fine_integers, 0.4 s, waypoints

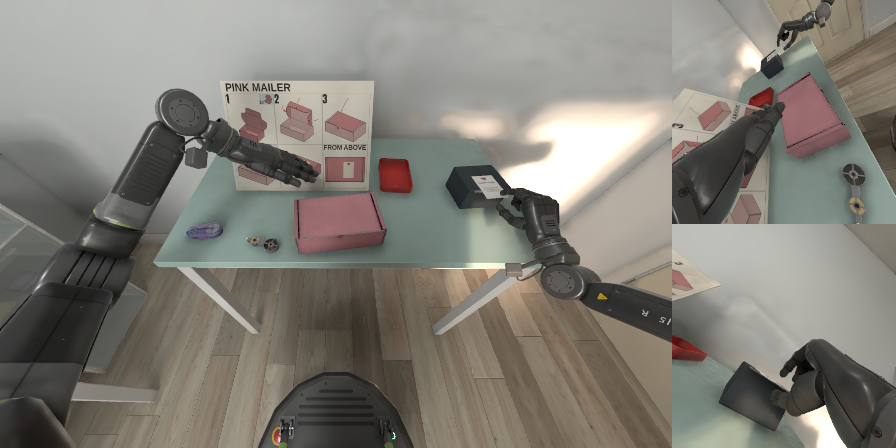R 561 -430 861, 90 7 -44, 44 4 90, 12, tips 15 28 125, 15 65 125, 6 43 75, -10 40 66, -21 39 60. L 548 146 905, 1 -3 -100, -28 96 -3, 28, tips 56 -104 75, 26 -141 101, 4 -153 102, -18 -144 98, -40 -123 86. Base. Head 0 42. Camera 150 -1 1269, 63 0 -77, 0 -100 0
56124,-43003,86147,14824,16090,10026,1152,1526,2796,12464,1522,6549,12549,623,4347,7477,-984,4036,6606,-2142,3939,5963,54845,14622,90505,-4495,31038,-517,2837,5601,-10370,7467,2619,-14077,10054,423,-15337,10211,-1762,-14430,9784,-3995,-12265,8568,0,0,0,1,7319

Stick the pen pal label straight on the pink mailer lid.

58557,-42988,85559,14883,16006,9968,1158,1541,2756,12439,1515,6607,12554,613,4339,7477,-986,4038,6611,-2096,3938,5948,54874,14616,90465,-4496,31046,-511,2632,5388,-10478,7458,2624,-14031,9986,413,-15356,10189,-1772,-14484,9793,-3977,-12256,8585,5,1,-1,-2,7314
